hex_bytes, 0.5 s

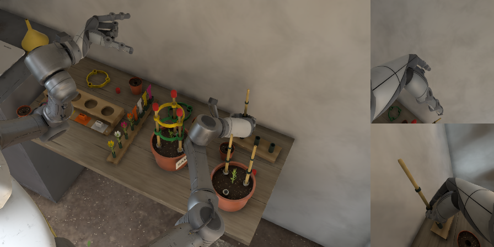R 214 1124 874, 24 59 77, 95 0 -30, 7, tips 16 33 134, 17 65 136, 7 47 80, -11 43 71. L -154 710 840, 97 18 15, 15 5 -99, 73, tips 9 10 133, 17 -112 134, 7 -47 80, -11 -44 71. Base. Camera 2041, 0 80 60, 100 0 0

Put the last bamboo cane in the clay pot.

800800800800800800FFF80E89A7D281D7747C88018017C68008007D88008008008008008004A1800800800800800800800800800800800800800800800
